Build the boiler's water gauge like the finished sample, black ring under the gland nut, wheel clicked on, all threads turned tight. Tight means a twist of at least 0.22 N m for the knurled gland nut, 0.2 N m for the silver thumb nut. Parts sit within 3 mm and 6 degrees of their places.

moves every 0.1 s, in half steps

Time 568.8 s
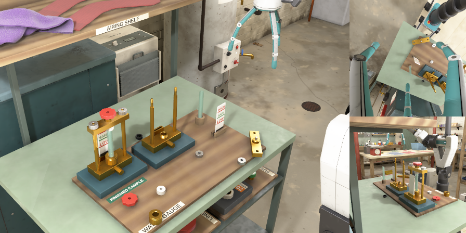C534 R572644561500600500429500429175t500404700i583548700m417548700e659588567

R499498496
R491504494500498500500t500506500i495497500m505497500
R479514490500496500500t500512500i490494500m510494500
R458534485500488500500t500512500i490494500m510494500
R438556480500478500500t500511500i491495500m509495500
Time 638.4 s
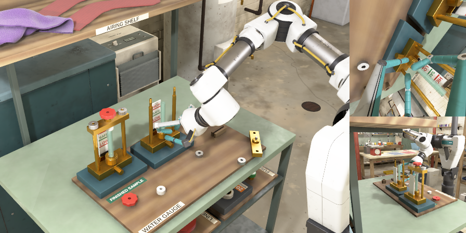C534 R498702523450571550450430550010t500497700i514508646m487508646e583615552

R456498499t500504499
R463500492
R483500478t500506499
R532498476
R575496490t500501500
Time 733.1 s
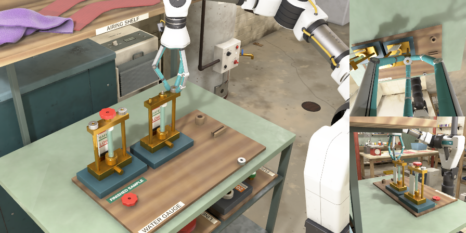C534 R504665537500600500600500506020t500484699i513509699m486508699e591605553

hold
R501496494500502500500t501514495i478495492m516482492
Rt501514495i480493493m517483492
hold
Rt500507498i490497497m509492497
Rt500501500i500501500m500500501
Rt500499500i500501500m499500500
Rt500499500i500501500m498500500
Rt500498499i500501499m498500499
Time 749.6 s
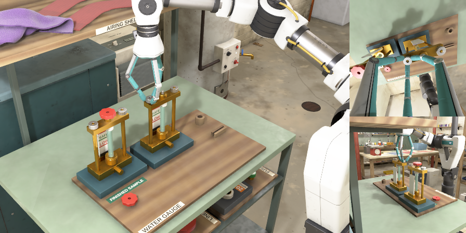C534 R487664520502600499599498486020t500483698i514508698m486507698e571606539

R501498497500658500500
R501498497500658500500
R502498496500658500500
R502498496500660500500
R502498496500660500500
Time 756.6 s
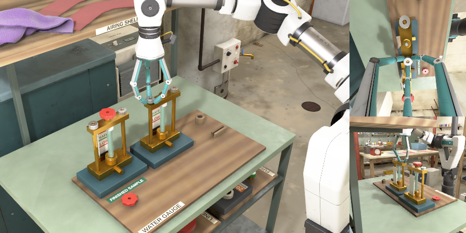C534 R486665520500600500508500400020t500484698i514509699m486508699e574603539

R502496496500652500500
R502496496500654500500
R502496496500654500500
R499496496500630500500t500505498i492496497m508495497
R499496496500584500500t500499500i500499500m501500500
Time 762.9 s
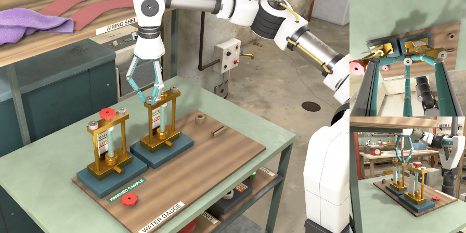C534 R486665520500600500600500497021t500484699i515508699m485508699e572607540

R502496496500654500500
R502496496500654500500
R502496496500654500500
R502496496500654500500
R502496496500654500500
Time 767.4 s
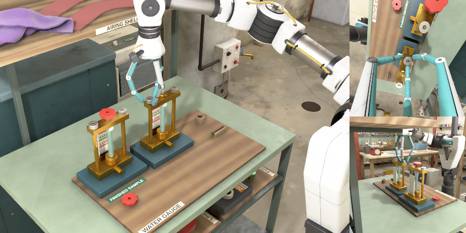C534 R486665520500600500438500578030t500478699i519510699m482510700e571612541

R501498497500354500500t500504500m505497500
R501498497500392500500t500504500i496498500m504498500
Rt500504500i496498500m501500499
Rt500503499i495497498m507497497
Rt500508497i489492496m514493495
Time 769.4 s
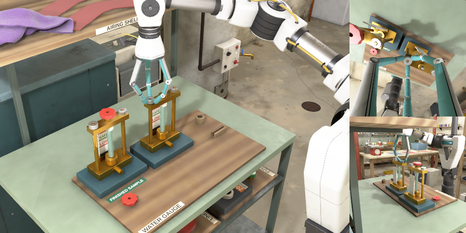C534 R487665520500600500583500556020t500483698i514508699m486508699e572609540

R501498497500654500500
R501496497501654502500
R501496497501654502500
R501496497500654500500e507484495
R501496497500654500500
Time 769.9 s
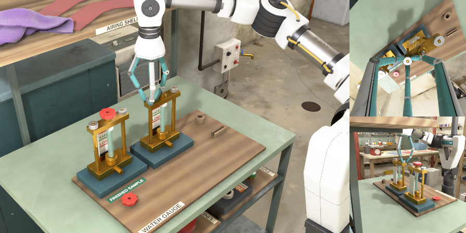C534 R487665520500600500590500456020t500483698i514508699m486507699e572606540

R501496497500652500500
R501496497500652500500
R501496497500652500500
R501496497500654500500
R501496497500654500500
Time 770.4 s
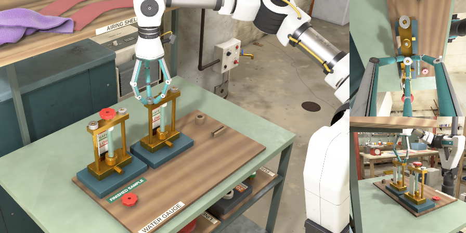C534 R486665520500600500508500400020t500483698i514509699m486508699e573603539

R501496497500654500500
R502496496500654500500
R502496496500654500500
R502496496501628502500t500506498i492495497m508494497
R502496496500584500500t500501500i500500501m501500500
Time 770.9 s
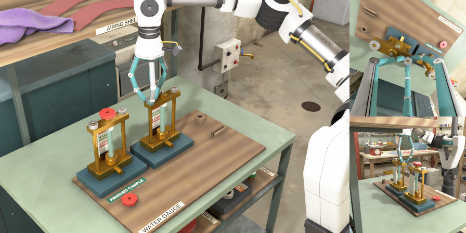C534 R486665520500600500421500438021t500483698i514509699m486508700e574600538

Rt500499500i501500500m499500500
Rt500498500i501501500m499500500
Rt500498499i501501499m499500499
Rt500497500i502502500m498500500
Rt500499500i502501500m498501499
hold
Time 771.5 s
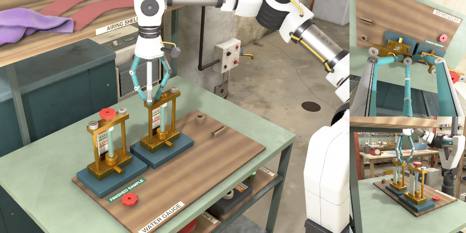C534 R487665520500600500415500447028t500479698i517511699m482510699e574600537

R499498498500476500500t500499501i502501500m498502500
R501498497500432500500
R501498497500388500500e495512503
R501498497500362500500t500499500i501500500
R501498497503352501500
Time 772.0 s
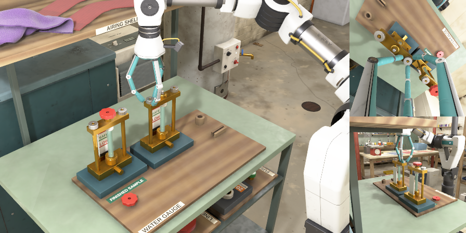C534 R487665520500600500457500410032t500478699i519511699m480511699e574601538

R499498496503348501500
R499498496501348502500
R499500496500348500500
R501500497500348500500
R501498497502346499500
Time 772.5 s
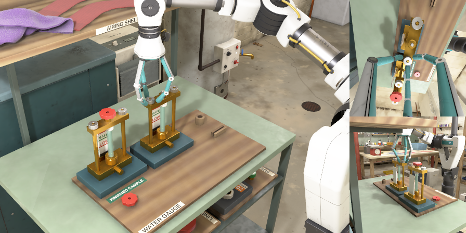C534 R486665520500600500555500417032t500477699i520511699m480511699e573604539

R501498497502346499500
R501498494502346499500
R499498496500346500500
R499498496500346500500
R501498497500348500500
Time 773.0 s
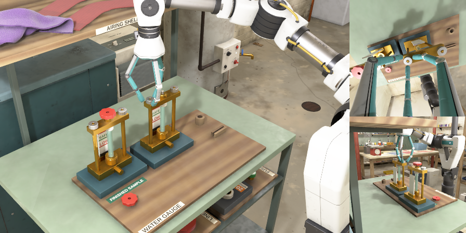C534 R486665520500600500600500506032t500477699i520511699m480511699e572608540

R501498497500348500500
R501498497500348500500e498506501
R501498497501346502500
R502498496501346502500
R501498497500346500500
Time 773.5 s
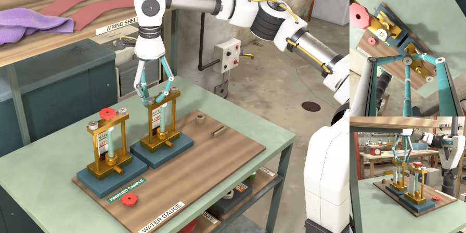C534 R487665520500600500545500589032t500477699i520511699m480511699e572609541

R501498497502348499500
R499498496502348499500
R499498496502348499500
R501498494500346500500
R501498497500346500500t500504500i496498500m504497500
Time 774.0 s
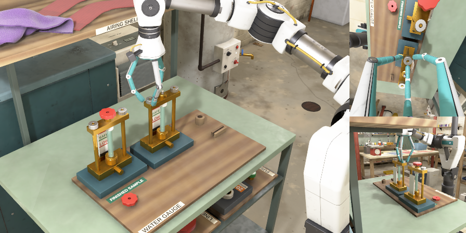C534 R486665520500600500446500584032t500478699i519511699m481511699e571611541

R501498497500346500500
R501498497500372500500t500504500i496498500m504498500
R501498497502416499500t500504500i496498500m504498500
Rt500504499i494496498m506497498
Rt500509497i488492495m512493495
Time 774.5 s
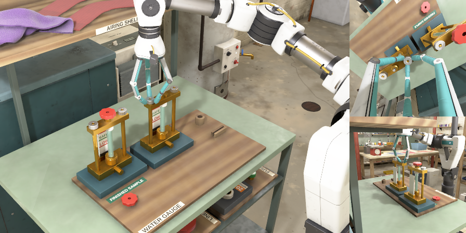C534 R487665520500600500405500532022t500483699i515510699m485508699e571613541

R499498496500496500500t500512495i484489493m517491493
hold
R501498497500508500500
R501496497500546500500m516493494
R501496497500590500500
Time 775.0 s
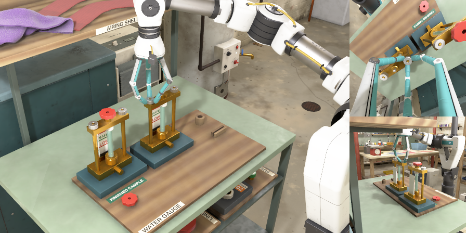C534 R486665520500600500409500542020t500484698i515508699m486508699e571613541

R499496496500624500500
R499496496500642500500
R499496496500648500500i484492494m514491494
R499496496500650500500e506488498
R499496496501650502500
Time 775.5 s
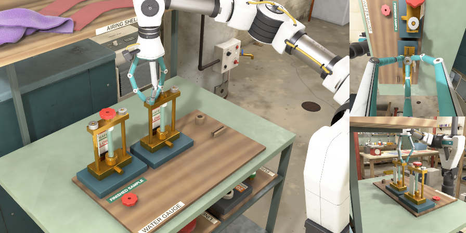C534 R487665520500600500482500598020t500484698i515508699m486508699e571612541

R501496497501650502500
R501496497501650502500
R501496497500652500500
R501496497500652500500
R501496497500652500500
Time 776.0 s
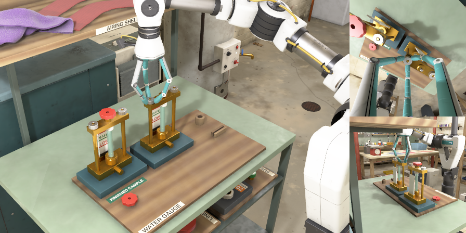C534 R487665520500600500575500567020t500483698i514508699m486508699e572609540

R501496497500650500500
R501496497501650502500
R501496497501650502500
R501496497501652502500t500511497i484492494m515490494
R501496497498652501500e501484494
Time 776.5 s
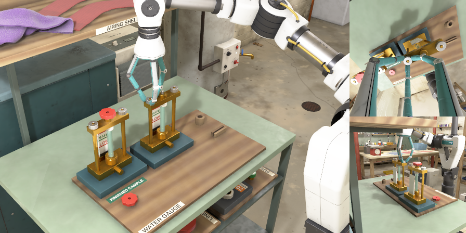C534 R486665520500600500596500471020t500483698i514508699m486508699e572607540

R501496497500652500500
R501496497500652500500
R501496497500646500500t500509497i487493495m512492495
R501496497500626500500t500507498i489495496m509493496
R501496497500602500500
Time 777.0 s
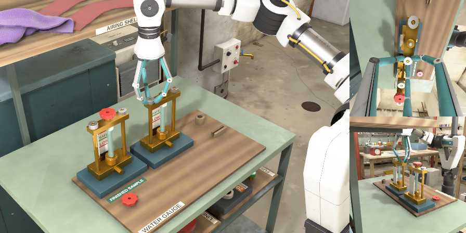C534 R486665520500600500531500405021t500483698i514509699m485508699e573604539

R502496496500584500500m510493496
R502496496500574500500
R502496496501570502500
R501496497500568500500
R501496497500568500500
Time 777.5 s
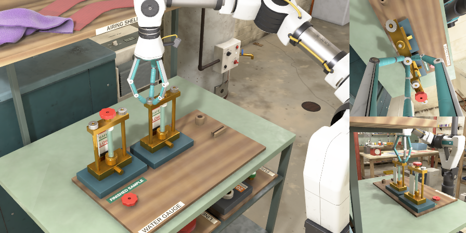C534 R486665520500600500481500402021t500483699i515508699m486508699e574602539

R501496497500568500500
R502496496500568500500t500509497i487494495m511491495
R502496496500566500500t500510497i484494495m512489495
R502496496500556500500t500511497i482494494m513487494
R501498497500500500500
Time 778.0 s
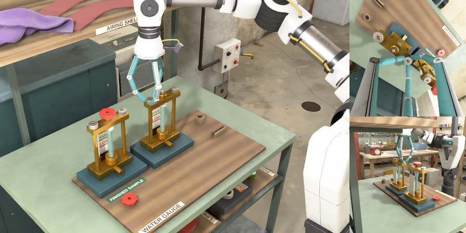C534 R486665520500600500442500419020t500484698i516507699m487510699e574601538

Ri481496494
hold
hold
hold
hold
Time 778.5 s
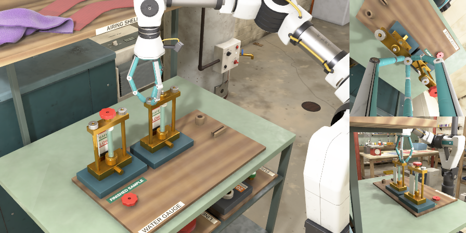C534 R486665520500600500451500413020t500484698i515508699m486509699e574602538

R501498497500510500500t500513496i479493492m515485493
R501498497500518500500i478493492m516484493
R501498497500526500500
R501498497500526500500m516484492
R502498496500520500500
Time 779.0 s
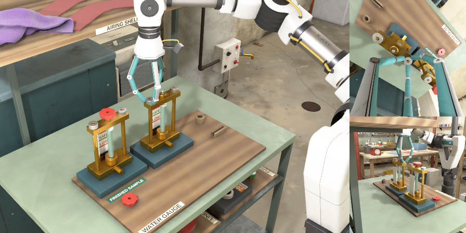C534 R486665520500600500441500420020t500484698i515507699m487509699e574601538

hold
Ri477495491m515483492
hold
hold
R501496497502510499500i477496492m515482492
